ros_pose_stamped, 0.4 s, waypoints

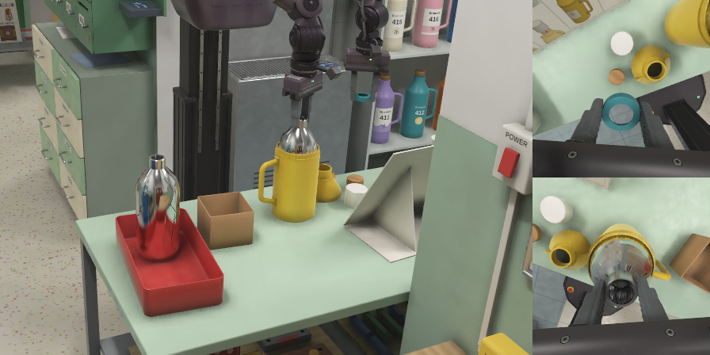R 491 20 260, 0 0 -100, 49 -87 0, 35. L 450 226 287, 0 0 -100, -45 -89 0, 42. Base. Camera 1995 -845 924, -80 42 -43, 44 90 5
right_pose: {position: {x: 0.4914, y: 0.0196, z: 0.2597}, orientation: {x: -0.968, y: -0.252, z: 0.002, w: 0.001}}
right_gripper: {position: 0.0355}
left_pose: {position: {x: 0.4498, y: 0.2263, z: 0.2870}, orientation: {x: 0.973, y: -0.231, z: -0.001, w: 0.001}}
left_gripper: {position: 0.0416}
base: {forward: 0.0000, left: 0.0000, turn_left: 0.000}

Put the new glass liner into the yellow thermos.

right_pose: {position: {x: 0.4901, y: 0.0196, z: 0.2460}, orientation: {x: -0.968, y: -0.252, z: -0.001, w: -0.001}}
right_gripper: {position: 0.0555}
left_pose: {position: {x: 0.4495, y: 0.2261, z: 0.2871}, orientation: {x: 0.973, y: -0.231, z: -0.001, w: 0.001}}
left_gripper: {position: 0.0296}
base: {forward: -0.0001, left: 0.0000, turn_left: 0.000}
